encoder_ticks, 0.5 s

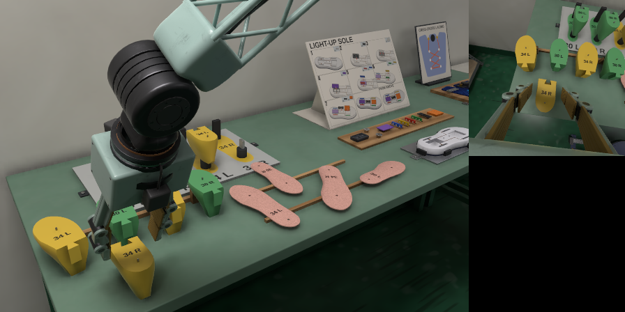R joints 24 45 84 -35 44 89, 844 -505 110, 1 -44 -90, -100 -2 0, 82. Torso joints 27. Camera 1027 97 570, -49 -75 -45, -83 55 0
2319,2565,3006,1654,2548,3059,82,27

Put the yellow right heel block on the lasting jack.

2319,2590,3017,1630,2520,3092,82,27
